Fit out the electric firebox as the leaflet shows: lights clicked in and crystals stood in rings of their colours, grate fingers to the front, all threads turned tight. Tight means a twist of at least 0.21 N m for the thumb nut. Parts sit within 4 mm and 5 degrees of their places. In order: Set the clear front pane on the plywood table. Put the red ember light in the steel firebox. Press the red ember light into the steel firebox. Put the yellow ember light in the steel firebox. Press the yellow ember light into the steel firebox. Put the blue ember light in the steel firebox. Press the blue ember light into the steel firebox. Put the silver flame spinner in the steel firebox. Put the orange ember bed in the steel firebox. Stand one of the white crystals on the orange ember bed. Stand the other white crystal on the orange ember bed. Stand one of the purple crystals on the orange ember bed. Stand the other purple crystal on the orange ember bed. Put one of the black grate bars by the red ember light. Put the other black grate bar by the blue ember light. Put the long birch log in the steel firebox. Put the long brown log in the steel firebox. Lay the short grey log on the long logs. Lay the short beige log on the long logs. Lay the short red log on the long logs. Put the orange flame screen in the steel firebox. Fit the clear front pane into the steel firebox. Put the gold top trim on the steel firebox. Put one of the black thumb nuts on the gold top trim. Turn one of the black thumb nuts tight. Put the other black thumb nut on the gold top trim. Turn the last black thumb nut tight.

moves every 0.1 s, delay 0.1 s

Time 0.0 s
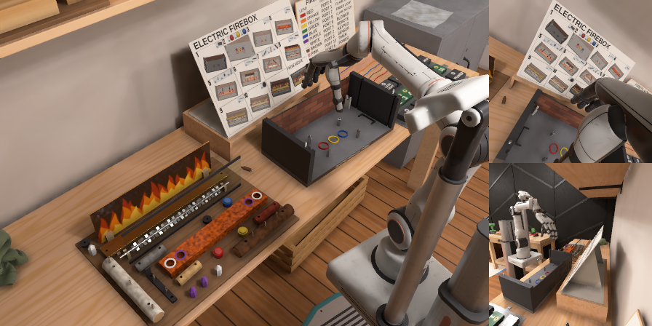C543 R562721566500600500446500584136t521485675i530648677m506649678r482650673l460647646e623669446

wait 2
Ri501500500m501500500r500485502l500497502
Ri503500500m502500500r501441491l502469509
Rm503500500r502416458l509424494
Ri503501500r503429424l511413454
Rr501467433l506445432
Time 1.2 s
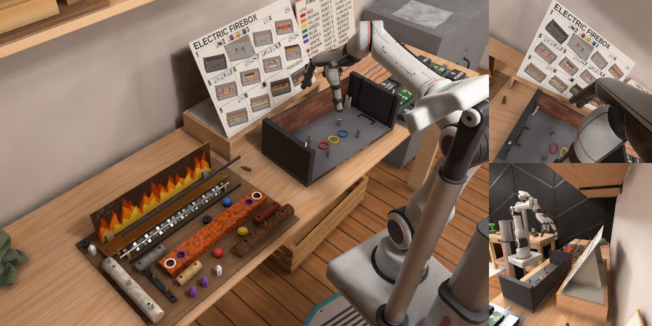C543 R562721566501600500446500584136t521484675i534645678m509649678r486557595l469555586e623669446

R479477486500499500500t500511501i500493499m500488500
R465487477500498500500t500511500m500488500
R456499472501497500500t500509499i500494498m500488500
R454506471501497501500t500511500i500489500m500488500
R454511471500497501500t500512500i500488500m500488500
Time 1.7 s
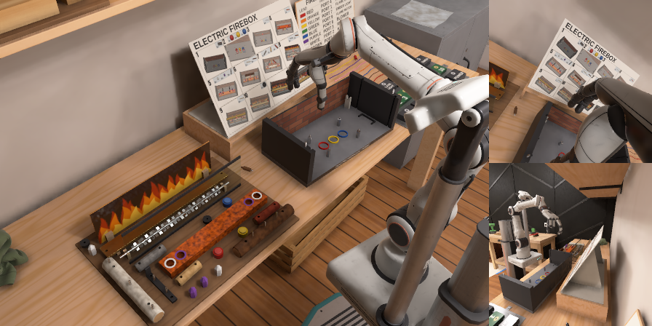C543 R543715553501600501443499582103t522504677i533629678m509627678r486557594l470555585e627669447

R457513472500498501500t500512500i500487500m500488500
R457514472500498502500t500510500i500488500m500488500
R456514471500497502500t500510500i500488500m500488500
R456515472500497502500t500510500i500488500m500488500
R456515472499497502500t500510500i500488500m500488500
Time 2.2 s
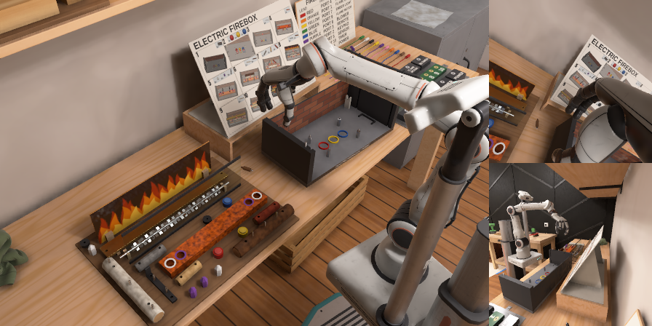C543 R521721539500600503440498580071t522519677i533611678m509610678r486557594l470555585e627669452

R457514472500497501500t500509500i500488500m500488500
R456514472500498501500t500510500i500488500m500489500
R456515472500498502500t500510500i500495500m500495500
R457514472500497502500t500510500i500495500m500497500
R457514472500497502500t500504499i500497499m500496499r500500499
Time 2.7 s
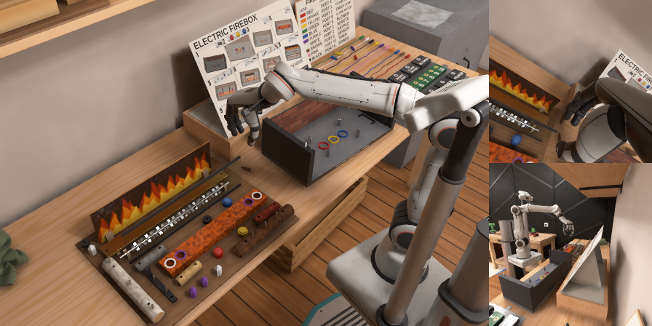C543 R496730524499600503437497577040t522534677i533596678m509595678r486557594l470555585e618668459

R456514472t501514496i499490498m500491497r500500496l500501497
R457514473500498502500t499500500i500499500m501500500r500499500l501500500
R457514473500497502500t500510498i500497499m500497499r500500499l501500499
R458517473500497501500t499495502i501505501m500505502r500500502l500500502
R460520475500497501500t500497501l500500501
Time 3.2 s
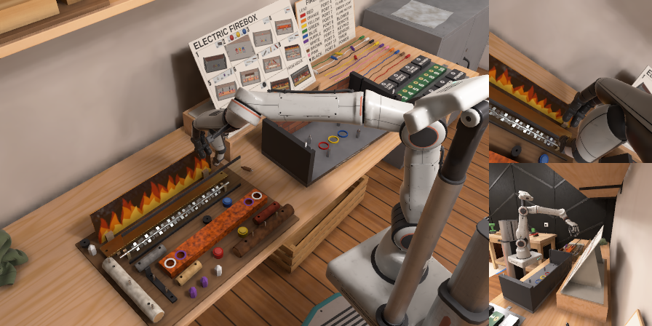C543 R472738508498600504433496574024t522544675i533590677m509590677r486557593l470555584e602669463

R463524477
R469527480499499502500
R479527486500499502500
R490526493500499502500
R498518498
